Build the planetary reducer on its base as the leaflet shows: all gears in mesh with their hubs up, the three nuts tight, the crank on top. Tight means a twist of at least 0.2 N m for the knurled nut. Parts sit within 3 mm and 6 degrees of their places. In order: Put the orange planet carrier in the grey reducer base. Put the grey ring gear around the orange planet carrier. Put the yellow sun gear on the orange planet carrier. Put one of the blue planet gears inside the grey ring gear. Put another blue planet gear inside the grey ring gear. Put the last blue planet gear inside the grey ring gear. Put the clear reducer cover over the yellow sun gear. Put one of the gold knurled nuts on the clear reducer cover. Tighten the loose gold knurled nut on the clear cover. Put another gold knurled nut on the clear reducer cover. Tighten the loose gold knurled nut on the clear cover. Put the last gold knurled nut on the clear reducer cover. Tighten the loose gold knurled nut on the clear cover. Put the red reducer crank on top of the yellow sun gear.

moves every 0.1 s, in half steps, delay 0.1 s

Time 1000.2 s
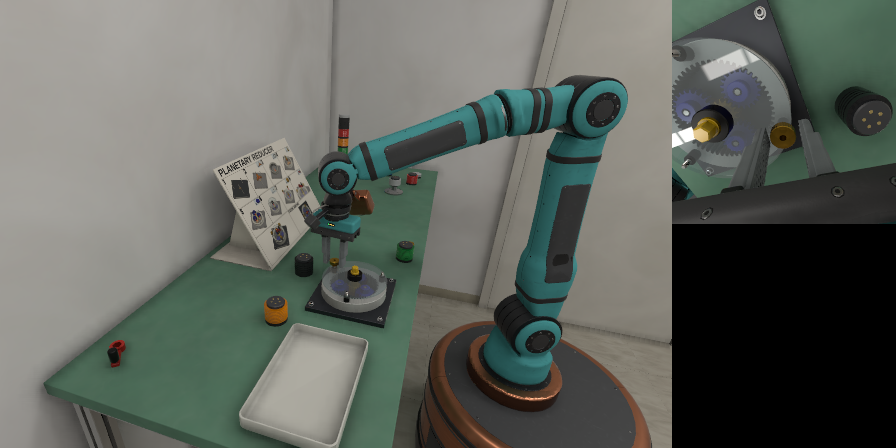C525 R504617446501600499406501533032

R503498500500366503500
R501498501499366501500
R501498501500366500500
R501498501500364500500
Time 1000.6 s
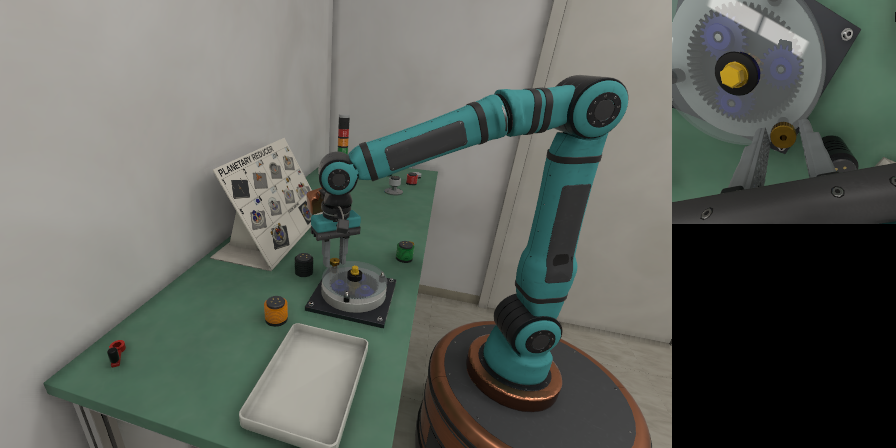C525 R504617446500600500412500452032

R503498500499364501500
R503496500499366501500
R501496501499366501500
R501496501499366501500
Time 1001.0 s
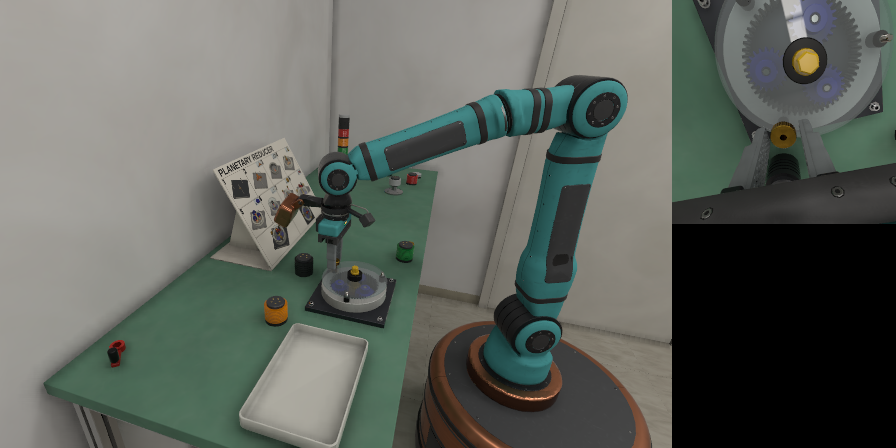C525 R504617446501600500477500403032

R501498501499364501500
R503498500499364501500
R503498500500366500500
R501498501500366500500
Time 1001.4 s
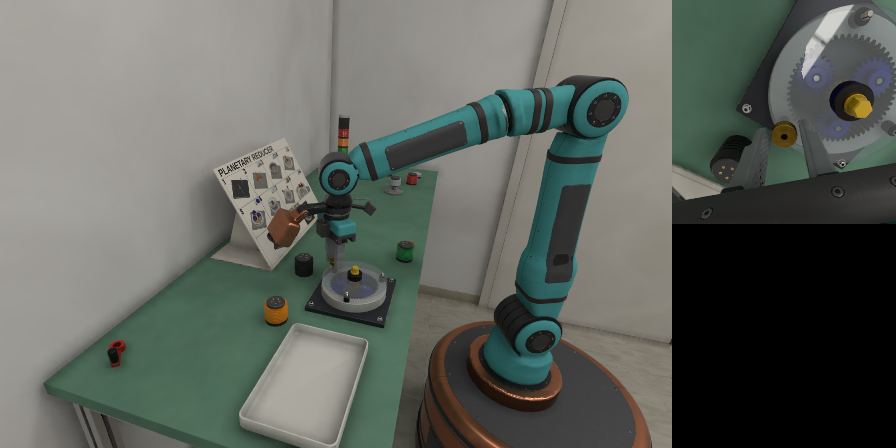C525 R504617446500600500557500418032

R501498501499366499500
R501498501499364499500
R501498501499364499500
R503498500500366500500
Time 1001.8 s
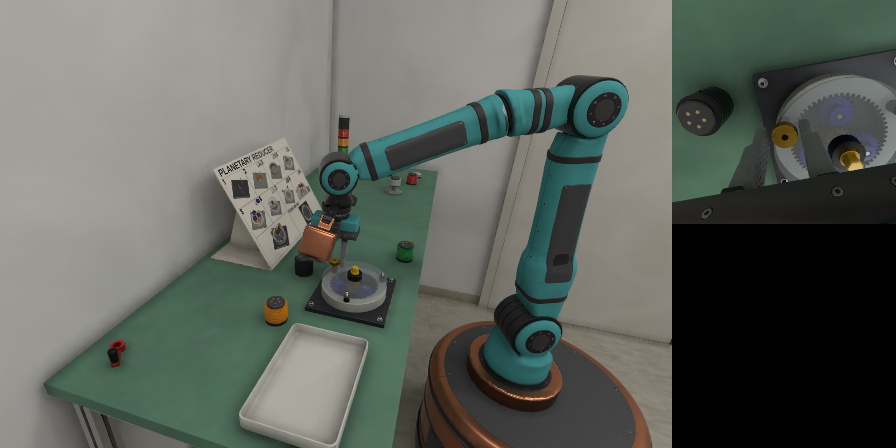C525 R504617446500600500599500487032

R503496500500366500500
R503496500500366500500
R501498501500364500500
R501498501500366500500
